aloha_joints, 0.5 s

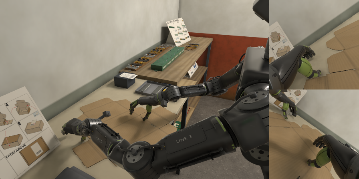R joints 32 35 -55 109 3 -55 60, 531 -94 31, 35 18 -92, 92 13 38, 60, tips 15 10 124, 21 85 126, 4 85 125, -12 86 122, -27 88 109. L joints 58 27 -65 58 39 -25 35, 716 172 28, 34 -19 -92, -92 13 -37, 60, tips 15 -10 124, 21 -85 126, 4 -85 125, -12 -86 122, -27 -87 109. Torso joints 425. Base. Camera 113 716 638, 42 -79 -44, -88 -47 -2
[1.011, 0.478, -1.137, 1.014, 0.678, -0.445, 0.613, 0.63, 0.015, -0.010, 0.124, 0.021, -0.085, 0.126, 0.004, -0.085, 0.125, -0.012, -0.086, 0.122, -0.027, -0.087, 0.109, 0.564, 0.619, -0.955, 1.902, 0.053, -0.955, 1.055, 0.63, 0.015, 0.010, 0.124, 0.021, 0.085, 0.126, 0.004, 0.085, 0.125, -0.012, 0.086, 0.122, -0.027, 0.088, 0.109, 0.425, 0.000, 0.000, 0.000]

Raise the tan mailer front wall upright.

[0.980, 0.510, -1.117, 1.078, 0.634, -0.463, 0.646, 0.66, 0.015, -0.006, 0.124, 0.021, -0.085, 0.126, 0.004, -0.086, 0.125, -0.012, -0.086, 0.122, -0.027, -0.087, 0.109, 0.561, 0.617, -0.956, 1.897, 0.048, -0.951, 1.057, 0.67, 0.015, 0.007, 0.124, 0.021, 0.085, 0.126, 0.004, 0.086, 0.125, -0.012, 0.086, 0.122, -0.028, 0.089, 0.109, 0.425, 0.000, 0.000, 0.000]
